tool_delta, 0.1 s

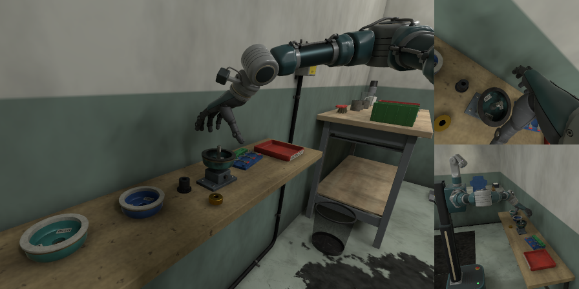R 12 176 607, 1 100 1, -72 0 70, 96, tips 14 -34 109, 21 128 109, 4 127 111, -14 107 115, -29 91 106. Base. Camera 1165, 2 31 95, 100 -5 0

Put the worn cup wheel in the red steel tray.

R500500500t501498497i500502498m500503497r501521491l497531481 B500500500
